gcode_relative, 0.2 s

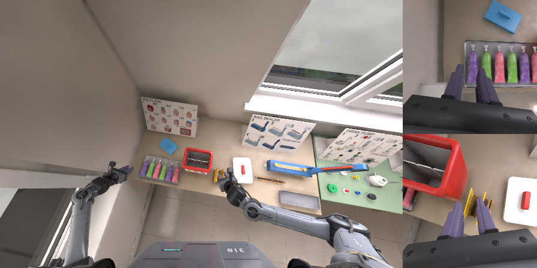R 278 -124 242, 49 15 -86, 28 -96 -1, 26. L 322 469 180, 50 -18 -85, -34 -94 0, 26. Base. Head 0 69. Camera 216 0 1074, 36 0 -93, 0 -100 0

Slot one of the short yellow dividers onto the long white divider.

T1 G91 G1 X10.8 Y5.8 Z-1.8 A-0.5 B0.8 C-7.5 S26.1
